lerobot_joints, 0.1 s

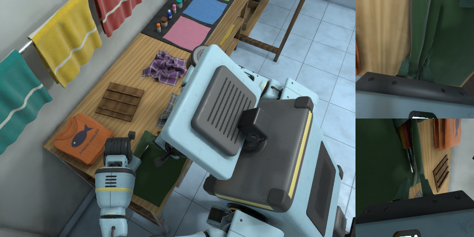R joints 147 2 -101 115 63 -95 28, 488 40 844, 71 -8 -70, 70 -4 72, 28. L joints 133 36 -88 101 95 -94 -31, 536 161 817, 0 0 -100, -100 10 0, 26. Torso joints 234. Base. Camera 217 372 1811, 21 -43 -88, -91 -41 -2
{"right_j1.pos": 146.5, "right_j2.pos": 1.6, "right_j3.pos": -101.3, "right_j4.pos": 115.3, "right_j5.pos": 63.0, "right_j6.pos": -95.2, "right_j7.pos": 28.4, "right_grip.pos": 25, "left_j1.pos": 132.6, "left_j2.pos": 36.5, "left_j3.pos": -87.5, "left_j4.pos": 101.1, "left_j5.pos": 95.2, "left_j6.pos": -94.4, "left_j7.pos": -30.6, "left_grip.pos": 23, "t1.pos": 233.7, "forward.pos": 0.0, "left.pos": 0.0, "turn_left.pos": 0.0}

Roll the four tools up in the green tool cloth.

{"right_j1.pos": 146.3, "right_j2.pos": 3.1, "right_j3.pos": -97.8, "right_j4.pos": 113.5, "right_j5.pos": 68.6, "right_j6.pos": -94.3, "right_j7.pos": 24.4, "right_grip.pos": 30, "left_j1.pos": 132.6, "left_j2.pos": 36.5, "left_j3.pos": -87.5, "left_j4.pos": 101.2, "left_j5.pos": 95.1, "left_j6.pos": -94.3, "left_j7.pos": -30.5, "left_grip.pos": 20, "t1.pos": 233.7, "forward.pos": -0.1, "left.pos": 0.0, "turn_left.pos": 0.0}
